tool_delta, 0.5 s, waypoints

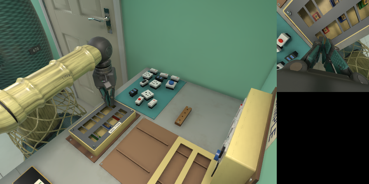R -142 480 534, 0 100 0, -100 0 -1, 8. Camera 1321, -2 64 77, 100 4 0

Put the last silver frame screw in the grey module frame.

R497493501500503460515
